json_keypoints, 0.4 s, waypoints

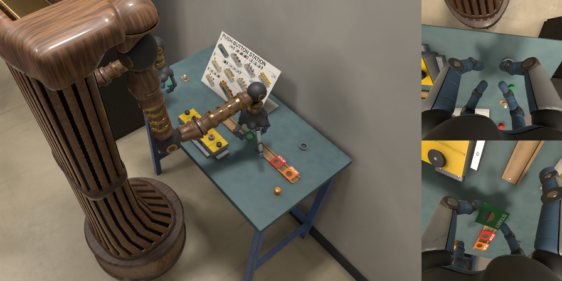R 520 -382 98, 1 0 -100, 89 -45 1, 67, tips 0 -43 179, 127 0 171, 0 44 178, -130 0 170. L 404 140 88, 0 -1 -100, -71 70 0, 47, tips 0 37 179, 38 0 179, -1 -29 175, -38 0 179. Base. Camera -390 -1064 1458, 43 45 -78, 73 -68 1
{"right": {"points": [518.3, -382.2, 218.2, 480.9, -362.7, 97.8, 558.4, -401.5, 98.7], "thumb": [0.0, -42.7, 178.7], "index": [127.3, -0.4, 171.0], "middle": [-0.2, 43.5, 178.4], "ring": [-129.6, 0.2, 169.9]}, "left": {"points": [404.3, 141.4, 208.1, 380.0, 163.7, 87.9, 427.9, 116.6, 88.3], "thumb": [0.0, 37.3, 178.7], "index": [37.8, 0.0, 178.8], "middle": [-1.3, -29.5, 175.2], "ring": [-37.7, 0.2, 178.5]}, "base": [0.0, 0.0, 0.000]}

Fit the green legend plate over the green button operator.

{"right": {"points": [468.0, -284.3, 216.6, 435.2, -268.5, 96.8, 500.0, -299.2, 96.4], "thumb": [0.0, -38.5, 176.8], "index": [126.9, -0.4, 171.3], "middle": [0.1, 37.2, 176.7], "ring": [-127.0, 0.2, 171.7]}, "left": {"points": [403.3, 188.7, 206.7, 370.3, 208.4, 87.0, 435.2, 170.1, 86.5], "thumb": [0.0, 37.8, 178.8], "index": [38.0, 0.5, 178.9], "middle": [-0.1, -37.0, 178.4], "ring": [-38.5, 0.6, 178.7]}, "base": [-0.1, -0.7, -0.001]}
